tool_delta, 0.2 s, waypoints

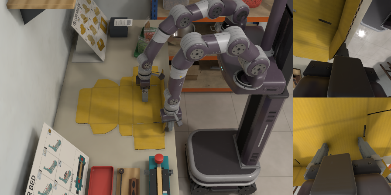R -10 1329 1275, -1 100 0, -5 0 100, 94. L 114 1319 1032, 1 100 0, 98 -1 18, 0. Base. Camera 1344, 0 73 68, 100 0 0

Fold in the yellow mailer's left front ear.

R497501509501500500500 L507465500501500485500 B500500500
